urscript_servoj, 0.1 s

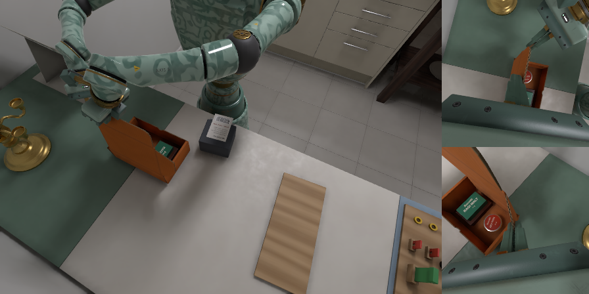R joints 75 49 -71 102 87 -67 17, 583 -178 181, 47 39 -79, 76 -64 14, 2. L joints 105 3 -93 52 134 -81 -19, 609 -62 284, 11 -45 -89, -99 -3 -10, 0. Torso joints 329. Base. Camera 787 391 803, -42 -21 -88, -47 88 1
servoj([1.3029, 0.8603, -1.2385, 1.7787, 1.5189, -1.1696, 0.2974]) # right
rq_move(250) # right
servoj([1.8397, 0.0543, -1.6231, 0.9124, 2.3446, -1.4210, -0.3381]) # left
rq_move(255) # left
set_torso([0.329])
set_base([0.000, 0.000, 0.0000])

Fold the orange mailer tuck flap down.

servoj([1.3041, 0.8607, -1.2405, 1.7844, 1.5000, -1.1734, 0.3129]) # right
rq_move(255) # right
servoj([1.8568, 0.1344, -1.6550, 1.1249, 2.2372, -1.3047, -0.2538]) # left
set_base([0.000, 0.000, -0.0004])
